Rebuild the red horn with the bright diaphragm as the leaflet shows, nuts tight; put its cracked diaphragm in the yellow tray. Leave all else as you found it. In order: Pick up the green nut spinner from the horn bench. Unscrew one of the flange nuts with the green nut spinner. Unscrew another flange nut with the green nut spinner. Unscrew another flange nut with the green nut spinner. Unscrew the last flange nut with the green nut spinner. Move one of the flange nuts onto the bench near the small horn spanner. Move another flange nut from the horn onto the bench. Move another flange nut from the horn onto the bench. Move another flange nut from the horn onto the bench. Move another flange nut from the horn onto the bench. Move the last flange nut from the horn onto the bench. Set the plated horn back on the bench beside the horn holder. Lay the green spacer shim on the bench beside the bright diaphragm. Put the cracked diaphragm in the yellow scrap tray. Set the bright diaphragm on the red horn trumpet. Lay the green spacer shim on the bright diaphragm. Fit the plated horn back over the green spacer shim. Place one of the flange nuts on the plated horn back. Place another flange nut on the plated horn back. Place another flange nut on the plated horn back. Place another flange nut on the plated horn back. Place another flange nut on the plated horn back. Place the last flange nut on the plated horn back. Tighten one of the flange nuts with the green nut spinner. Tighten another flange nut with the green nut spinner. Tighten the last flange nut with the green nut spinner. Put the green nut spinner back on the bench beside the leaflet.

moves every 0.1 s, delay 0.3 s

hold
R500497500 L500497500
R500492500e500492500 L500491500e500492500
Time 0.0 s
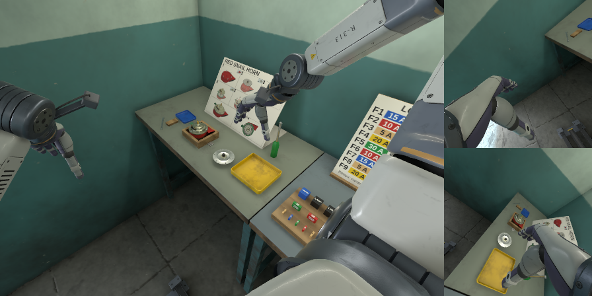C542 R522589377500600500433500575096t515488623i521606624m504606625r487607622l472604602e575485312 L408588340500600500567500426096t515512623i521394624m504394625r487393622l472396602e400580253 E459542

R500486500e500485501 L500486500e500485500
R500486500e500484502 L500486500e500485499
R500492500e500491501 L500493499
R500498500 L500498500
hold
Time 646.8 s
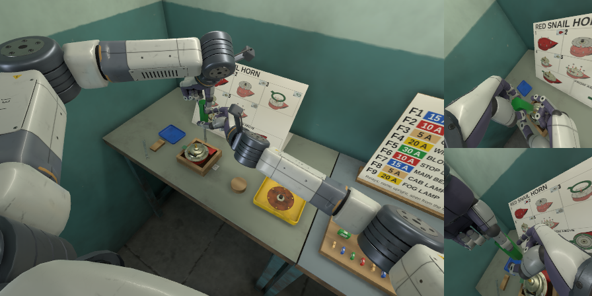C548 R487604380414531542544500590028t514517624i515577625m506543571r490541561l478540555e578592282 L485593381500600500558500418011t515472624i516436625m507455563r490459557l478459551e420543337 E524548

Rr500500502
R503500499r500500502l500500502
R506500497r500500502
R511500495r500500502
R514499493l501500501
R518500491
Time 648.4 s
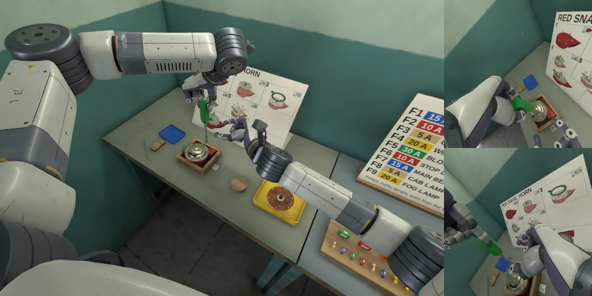C548 R501611373414531542544500590029t514516624i515577625m506544574r490540566l479539560e590596274 L486593381500600500581500441011t516472624i516436625m507455563r490457556l478459551e427539339 E524548

R500507500 L500515500500498500500e505500501
R500503500 L499512500e503502501
L499508500
L500503500
hold
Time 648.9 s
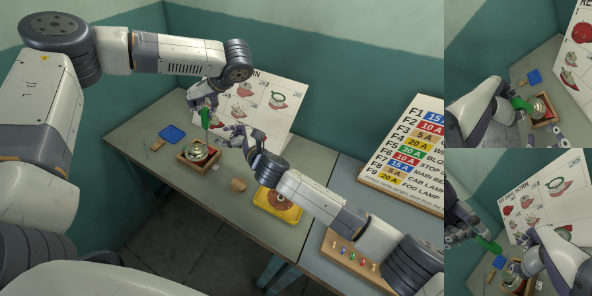C548 R500617373414531542544500590029t514516624i515577625m506544574r490540566l479539560e588600272 L486601381500600500589500455011t516472624i516436625m507455562r490457556l478459551e433535341 E524548

hold
hold
L499503499500502499500
L498505498
L498504499500502499500
L499501499
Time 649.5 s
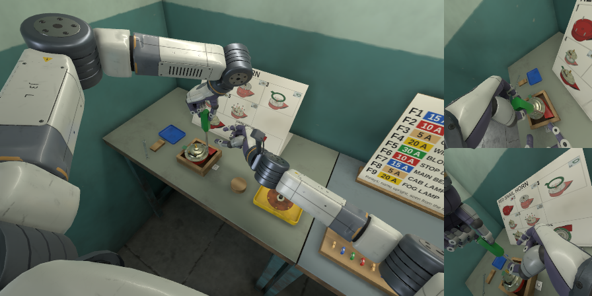C548 R500617373414531542544500590029t514516624i515577625m506544574r490540566l479539560e587601272 L486602381500600500589500455011t516472624i516436625m507455562r490457556l478459551e433536341 E524548

hold
L500500500
hold
L500500500
hold
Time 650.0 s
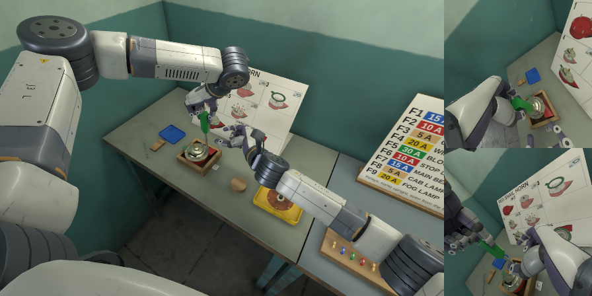C548 R500617373414531542544500590029t514516624i515577625m506544574r490540566l479539560e587601272 L486604380501600500588499452011t516472624i516436625m507455562r490457556l478459551e432537340 E524548

hold
hold
L500501500
L500502500
L499503500
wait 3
